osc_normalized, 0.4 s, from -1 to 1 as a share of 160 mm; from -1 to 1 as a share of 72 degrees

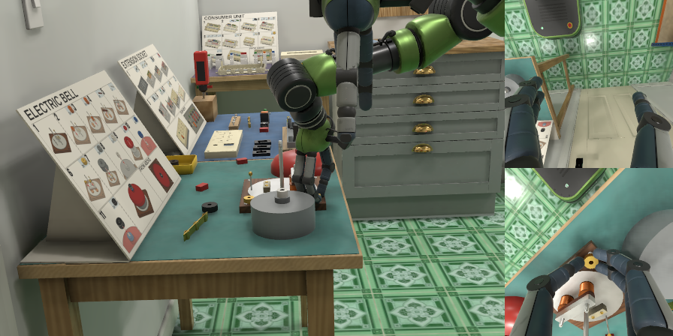R 430 -183 852, 0 1 -100, 58 81 0, 13, tips 0 -15 144, 12 15 146, -12 16 146. L 411 290 1114, 0 0 -100, 17 98 0, 126, tips 0 75 145, 12 -74 147, -12 -74 147. Base. Camera 479 930 1255, 6 -95 -30, -100 -5 -6

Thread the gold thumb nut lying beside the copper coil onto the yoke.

[0.002, -0.003, 0.052, 0.000, 0.000, 0.000, 1.00, 0.000, 0.004, 0.004, 0.000, -0.008, -0.005, 0.000, -0.018, -0.006, 0.000, 0.000, 0.000, 0.000, 0.000, 0.000, -1.00, 0.000, 0.000, 0.000, 0.000, 0.000, 0.000, 0.000, 0.000, 0.000, 0.000, 0.000, 0.000]
